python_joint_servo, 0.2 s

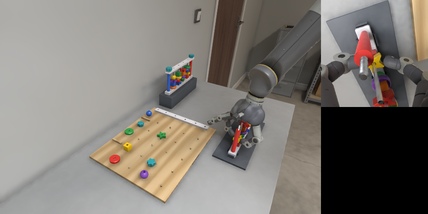R joints 37 32 13 123 -9 22 -2, 496 -173 61, 14 5 -99, 89 -44 10, 31, tips 0 -29 158, 30 119 161, 0 26 160, -30 119 161. Torso joints 778. Base. Camera 469 536 595, 40 -76 -52, -88 -47 1
arm.servo_j([0.638, 0.563, 0.227, 2.149, -0.160, 0.392, -0.042])
arm.gripper.move(0.031)
arm.move_thumb(0.000, -0.029, 0.158)
arm.move_index(0.030, 0.119, 0.161)
arm.move_middle(0.000, 0.026, 0.160)
arm.move_ring(-0.030, 0.119, 0.161)
torso.move(0.778)
base.move(0.000, 0.000, 0.000)

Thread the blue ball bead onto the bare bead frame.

arm.servo_j([0.659, 0.543, 0.251, 2.152, -0.185, 0.415, -0.029])
arm.gripper.move(0.032)
arm.move_index(0.030, 0.124, 0.158)
arm.move_middle(0.000, 0.027, 0.160)
arm.move_ring(-0.030, 0.123, 0.158)
torso.move(0.779)
